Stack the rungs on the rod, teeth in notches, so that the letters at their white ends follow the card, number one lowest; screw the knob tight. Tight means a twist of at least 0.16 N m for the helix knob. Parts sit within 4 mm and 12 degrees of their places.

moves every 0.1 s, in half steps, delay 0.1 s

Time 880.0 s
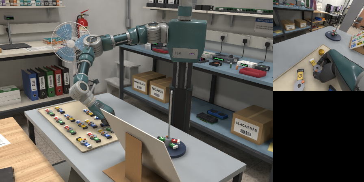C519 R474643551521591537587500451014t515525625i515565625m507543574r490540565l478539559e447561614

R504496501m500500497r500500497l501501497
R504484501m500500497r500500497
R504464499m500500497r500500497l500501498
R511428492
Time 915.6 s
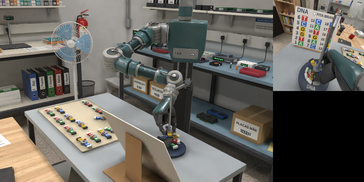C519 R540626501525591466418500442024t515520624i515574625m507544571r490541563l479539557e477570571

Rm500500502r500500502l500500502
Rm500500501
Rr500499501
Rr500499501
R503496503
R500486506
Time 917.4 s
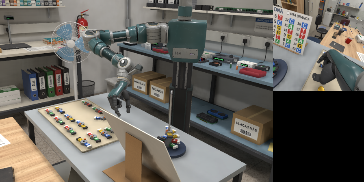C519 R486619530531591472433501426024t515520624i515574626m506544574r490540566l478539559e443552629

R371510548500472500500
R382508545500474500500
R392506541499476501500
R403506536499478501500
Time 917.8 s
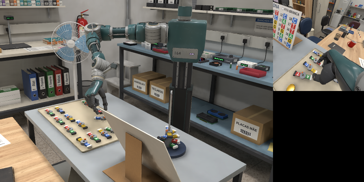C519 R462622539536591478447501415024t515520624i515574626m506544574r490540566l478539559e444548647

R409506533500480500500
R416504532500482500500
R418504533500482500500
R412506536501480501500
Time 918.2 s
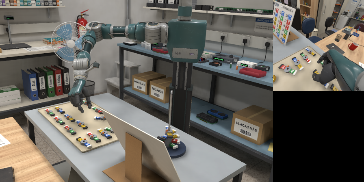C519 R443623545539591483458501409024t515520624i515574626m506544574r490540566l478539559e444546651

R405504537500480500500
R396504540499480501500
R388506543497482500500
R399520540499486501500
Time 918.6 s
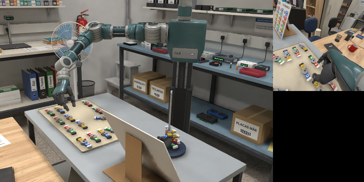C519 R421625553541591488469501405024t515520624i515574626m506544574r490540566l478539559e444547648

R420536530499492501500
R455546519e493520450
R479544510
R497528503
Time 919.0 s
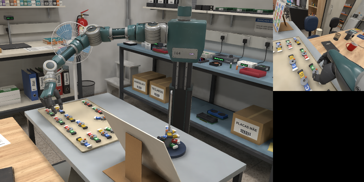C519 R409633557541590488473500404024t515520624i515574626m506544574r490540566l478539559e443551640

hold
hold
R503498503
hold
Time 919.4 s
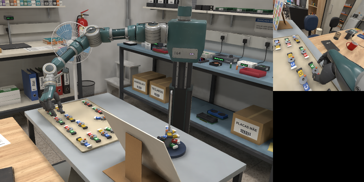C519 R409635558541591488473500404024t515520624i515574626m506544574r490540566l478539559e443551640

R503502500t501501500i500499500
R506510500t501505499i500494499
R507522501t500501500i500499500
R506534503t500505499i500495499
R504538501t500499500i500501500
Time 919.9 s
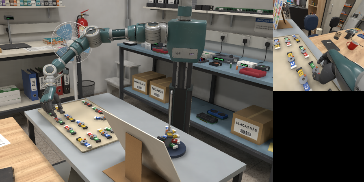C519 R410638558541591489473500404020t515522624i515571625m506544574r490540566l478539559e443553638

R504528501500498500500
R504514501t500501501i500498501
Rt500503501
R503500500t500504500i500495500
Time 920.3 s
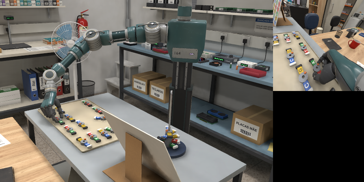C519 R410644558541591489474500404019t515523624i516570626m506544574r490540566l478539559e444557636

Rt500505500i500494500
R503498503t500505500
Rt500502499i500497499
Rt500507498i501492497m500500498r500500499l501500499
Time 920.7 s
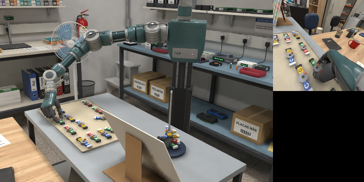C519 R410644558541591489474500404014t515526625i515567626m506544574r490540566l478539559e444557636

Rt501512497i502487496m500500497r500500497l501500497
R504494501t501513497m500500497
R504482501t501514497m500500497r500500497l501500497e500504506
R506462500m500500497r500500497e500494517
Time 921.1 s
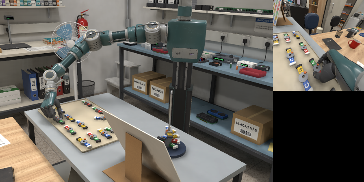C519 R410643558541591489474500404013t515527624i516565625m506544571r490540563l479539557e444556637

R516432496t501513497m500500497l501501498
R537410486m500500497r500500497l500500498
R570408471
R598418457m500500497r500501497l500500498
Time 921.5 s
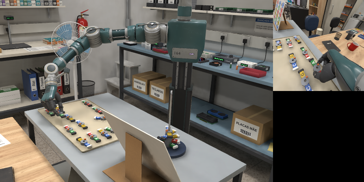C519 R414630556540591489473500404013t515527624i516565625m506544567r490540559l479540554e444549646

R614428447
R619432447501502499500m500500497
R621436446m500501498r499501499l500501499
R621434446
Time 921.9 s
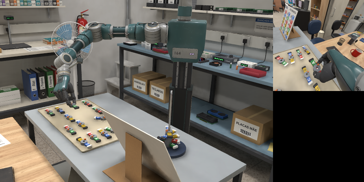C519 R436616545540591489473500404013t515527624i516565625m506544564r490541557l479540552e444546650

R621436446
R621436446t502513497r500501499l500501499
R621436446
R624434446
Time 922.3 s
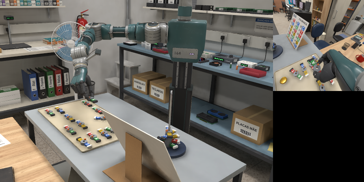C519 R460603534541591489473500404013t515527624i516565625m506545563r490542556l478541551e443548644

R622434447499502499500e495506438
R621436446e499502422
R621436446
R624436446
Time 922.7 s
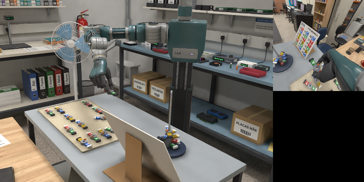C519 R483590523541591488473500404013t516527624i516565625m506545563r490542556l478541551e443549629

R622436447
R622438447
R625446445e535486382
R628458445e546480379
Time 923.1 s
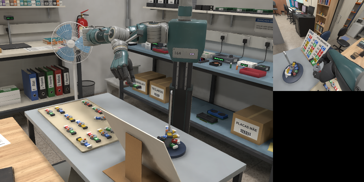C519 R507578512541591489473500404013t516527624i516565625m506545563r490542556l478541551e448548606

R625474445
R612488452
R584496465
R551502481
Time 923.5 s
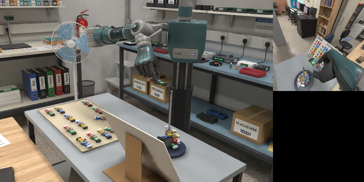C519 R530574501541591489473500404013t516527624i516566625m506545563r490542556l478541551e458546586

R523500495
hold
hold
R504500501500502500500
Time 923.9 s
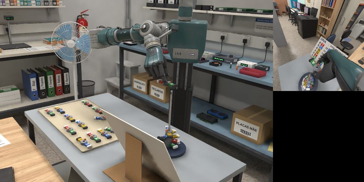C519 R534574500541591489473500404013t516527624i516566625m506545563r490542556l478541551e460546584

hold
hold
hold
hold
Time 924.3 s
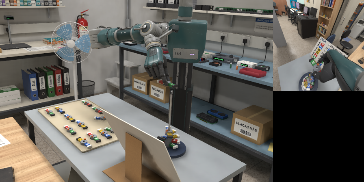C519 R535574500541591488472500404013t516527624i516566625m506545563r490542556l478541551e460546583

hold
R508502503
R516506504
R523510506
R525514506
R523516506
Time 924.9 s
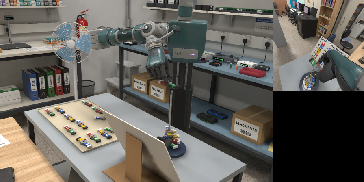C519 R537575500541591488472500404013t516527624i516566625m506545563r490542556l478541551e461547582

R517516506
R508512503
R504508501
R503506503
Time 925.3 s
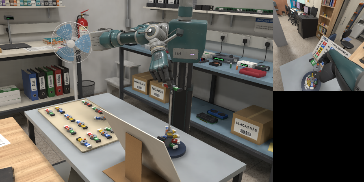C519 R540578501541591488472500404013t516527624i516566625m506545563r490542556l478541551e462548581

R503506503
R503506503
R503504500
R503502500
